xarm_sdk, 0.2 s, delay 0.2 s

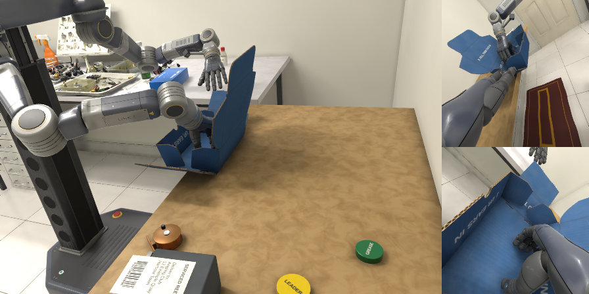R 581 -23 777, 12 1 -99, 3 100 2, 64, tips 14 6 123, 21 86 125, 4 85 125, -13 86 122, -27 88 109. L 448 345 822, 15 -22 -96, -36 90 -26, 30, tips 56 -104 74, 27 -143 97, 4 -154 102, -18 -145 97, -40 -123 85. Base. Camera 990 -797 1246, -38 80 -46, 92 37 -12
right.set_servo_cartesian([581.4, -22.6, 777.1, 178.9, 7.0, 178.1])
right.set_gripper_position(568)
right.move_thumb(13.7, 6.2, 123.5)
right.move_index(21.0, 85.8, 124.9)
right.move_middle(4.1, 85.1, 125.4)
right.move_ring(-12.7, 86.1, 121.7)
right.move_little(-27.4, 87.8, 109.2)
left.set_servo_cartesian([448.0, 344.5, 822.4, -164.9, 3.4, -157.2])
left.set_gripper_position(261)
left.move_thumb(55.6, -103.8, 74.4)
left.move_index(26.9, -143.1, 97.2)
left.move_middle(4.4, -153.6, 101.9)
left.move_ring(-17.6, -145.1, 97.1)
left.move_little(-39.9, -123.2, 85.2)
base.move(0.0, 0.0, 0.0)

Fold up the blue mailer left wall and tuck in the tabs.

right.set_servo_cartesian([581.1, -24.7, 763.5, 178.6, 6.7, 178.3])
right.set_gripper_position(540)
right.move_thumb(14.7, 9.7, 124.7)
right.move_index(21.0, 84.4, 125.6)
right.move_middle(4.1, 85.3, 125.5)
right.move_ring(-12.7, 86.5, 121.7)
left.set_servo_cartesian([470.0, 341.5, 826.8, -152.4, 3.3, -155.4])
left.set_gripper_position(260)
left.move_thumb(56.7, -103.7, 74.8)
left.move_index(27.0, -142.5, 97.8)
left.move_middle(4.4, -153.0, 102.5)
left.move_ring(-17.5, -144.6, 97.6)
left.move_little(-39.3, -122.6, 85.3)
base.move(0.0, -0.1, 0.0)
